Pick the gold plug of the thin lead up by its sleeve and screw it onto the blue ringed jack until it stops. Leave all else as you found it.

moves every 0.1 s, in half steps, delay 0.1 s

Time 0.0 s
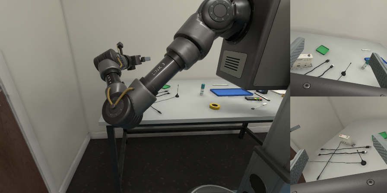C523 R613531464414507550550524583110e715569406 L494529456548507587586480454110e483552344

hold
B500500502
B500500508
B500500517
B501500527
L497500498 B501500535
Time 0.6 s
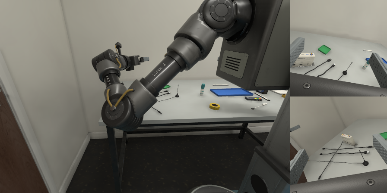C523 R609531464412507546546524585110e712569411 L489529450544507589588481457110e484552338

R497500500 B501500543
B501500550
B501500557
L500500497 B501500563
B502500568
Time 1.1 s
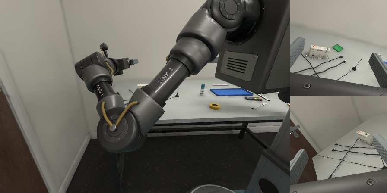C523 R587531461405507529530524592110e699569429 L473529425527507596595481475110e489551314

B502500574
R498500499 B502500577
B501500581
B502500584
B502500584
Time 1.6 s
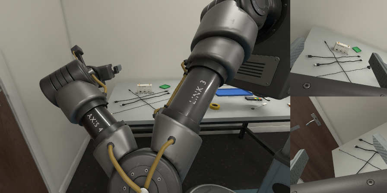C523 R557531449400507500502524597110e673569450 L458529382498507600598480503110e505551280

B502500585
L500500500 B502500584
B502500583
B502500581
B501500579
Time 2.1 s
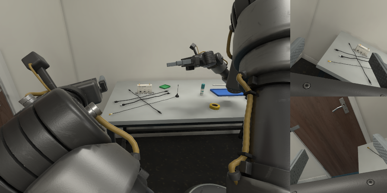C523 R530531428405507470472524593110e641569465 L456529334468507594592480533110e532551251

B501500574
L502498501 B502500569
B502500563
B501500558
L499500502 B501500550
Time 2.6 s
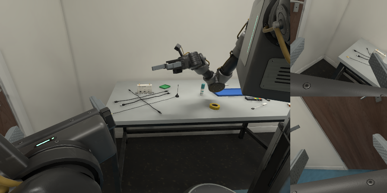C523 R515531408414507449452524584110e617569468 L464529299447507585583480553110e554551237

B501500542
R500500503 L500500503 B501500534
L499500504 B501500527
R500500503 B500500518
B500500510
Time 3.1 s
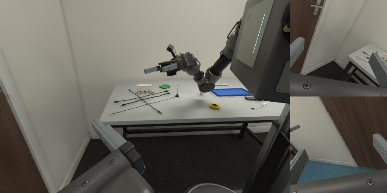C523 R508531394422507438441524577110e598569468 L473529279436507577574480564110e574552229

R503500502 L499498502
hold
L499500502
hold
hold
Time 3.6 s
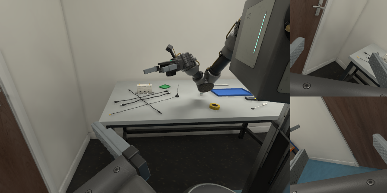C523 R508531394422507437440524577110e598569468 L473529279436507576574480564110e574552229

R499502502
R486510512504500498500
R470520522509502495500
R452532536515502491500
R440544545517502488491
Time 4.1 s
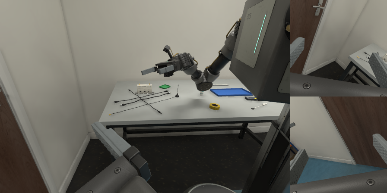C523 R504534397422511438441522578110e597568470 L473529279436507576574481564110e574552229

R430552552518502486500
R426556557521502486472
R423560557521502486500
R425562556520502487463
R425564551518502486500
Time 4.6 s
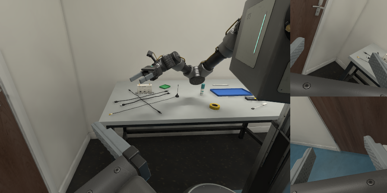C523 R484550412424532443445515582069e585558477 L473529279436507576574480564110e574552229

R425566551520502487471
R428568548519504489500
R427574545517504488485
R430578542516502489500
R431580538516502489500
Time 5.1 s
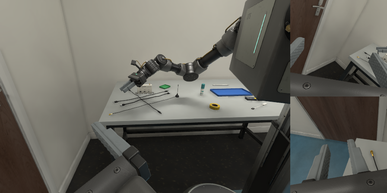C523 R465568424427548450447508585030e573552476 L473529279436507576574480564110e574552229

R436586531516502489500
R439586524515504491500e449488461
R447588517515502491500e453492456
R455584506513502493500e454492457
R466572502509502495500e464492462
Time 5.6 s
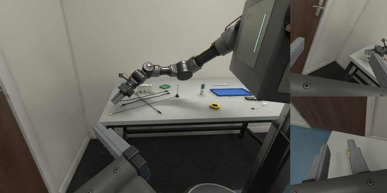C523 R451588430431558457449503586030e562549469 L473529279436507576574480564110e574551229

R475560496507502498500
R485544496
R491530495503502500500
R496514499
hold
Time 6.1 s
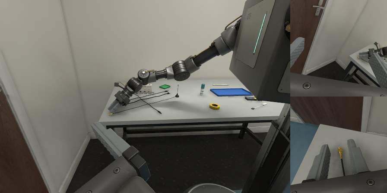C523 R446600429432561461450500586030e555547461 L473529279436507576574480564110e574551229

hold
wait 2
R500500500
R498504499
R497508498
R495510496
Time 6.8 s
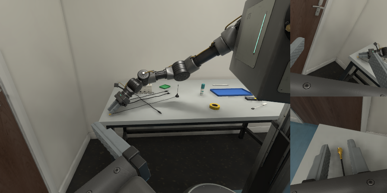C523 R446601429432561461450500587030e555547461 L473529279436507576574480564110e574551229

R495510496
R495510496
R497510498
R497510498498500499500
R497512498
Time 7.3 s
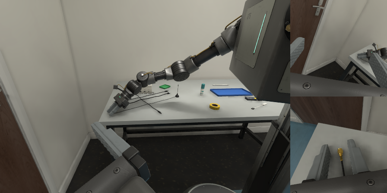C523 R445604428432562460450500587030e553547458 L473529279436507576574480564110e574551229

R497512498
R500500500
hold
hold
hold
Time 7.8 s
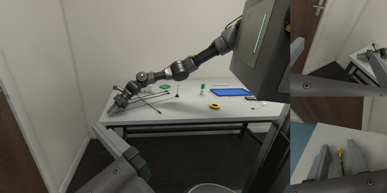C523 R445604428432562460450501587030e552546458 L473529279436507576574480564110e574552229

hold
hold
R500500500500500500470
hold
hold
hold
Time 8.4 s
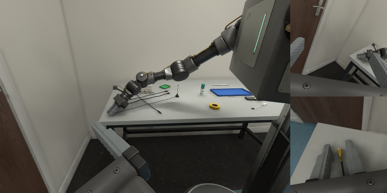C523 R445604428432562460450500587017e552546458 L473529279436507576574480564110e574551229

hold
hold
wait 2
R505482504
R511464509503500500500
R521446521508496496500
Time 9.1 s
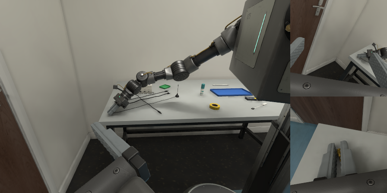C523 R445602428432562461450500587008e553547459 L473529279436507576574480564110e574551229

R531436532516490492500
R536432545523484490500
R541438552528482486500
R543448558531480483500
R545456560532480482500
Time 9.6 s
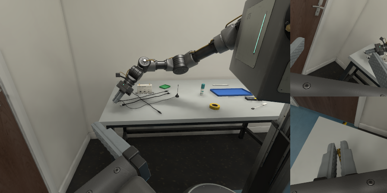C523 R455586439443575467440488579008e555537474 L473529279436507576574480564110e574551229

R545462563533480483500
R547466564532480484500e489448527
R547470564531480483500e491446525
R547474567531480483500e491434531
R546478568532480484500e493426535
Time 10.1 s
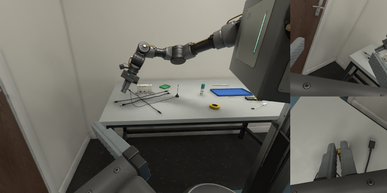C523 R467578455459589481425478562008e553522482 L473529279436507576574481564110e574551229

R548480569532480484500e499428534
R549482568532480484500e498430529
R548484569533482483500e497428523
R546486568531482483500e500432520
R548488569531482483500e505438519
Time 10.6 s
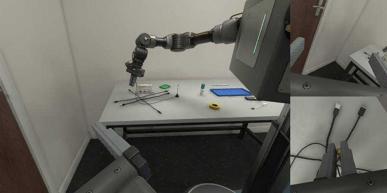C523 R478574471471596500414474544008e554508489 L473529279436507576574480564110e574552229

R547490567532480484500e503440515
R548492569532480484500e503444512
R548494569532480484500e505448509
R547496567532482484500e505452506 Le502494501
R546500565532482484500e504454505 Le500498500
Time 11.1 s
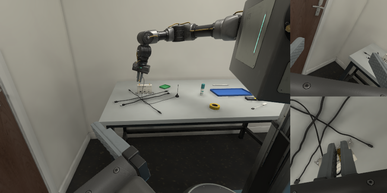C523 R491571490483595525404478519008e556491493 L473529279436507576574481564110e574551229

R547504567532482484500e503460502 Le500506497
R544502564531482486500e498456499
R544508561532480484500e498466496
R542512560531480483500e495478494
R542516557529482485500e494494495
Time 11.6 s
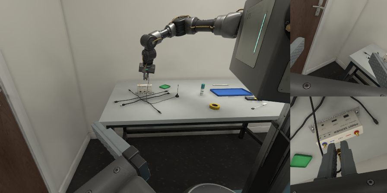C523 R503573506490587549401490497008e556482493 L473529279436507576574480564110e574551229

R533520548528484486500
R528526539527484488500
R518532526518490493500
R511532516508496496500
R505520506
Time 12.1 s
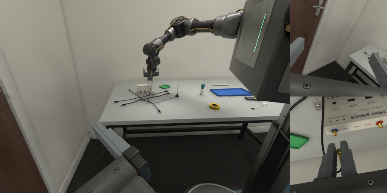C523 R509580515491578562401500486008e554486492 L473529279436507576574480564110e574551229

R503506502
hold
hold
hold
R498502499
R498506499
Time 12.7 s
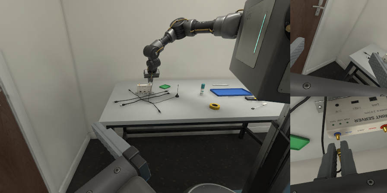C523 R509581515491578563401500486008e554487492 L473529279436507576574480564110e574551229

R498510499
R500512500499498502500
R501512498
R501510498
R500510500
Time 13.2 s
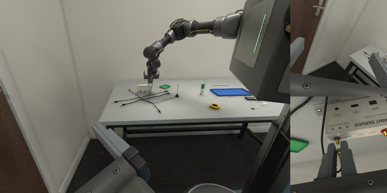C523 R509584515490578562401500485008e554489492 L473529279436507576574480564110e574551229

R500510500
R500512500
R500512500
R500512500
R500498500
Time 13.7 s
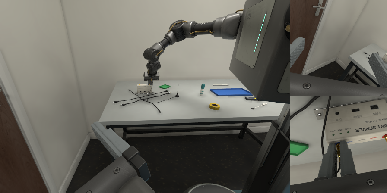C523 R509586515490578562401499485007e554490492 L473529279436507576574480564110e574551229

hold
hold
hold
hold
hold
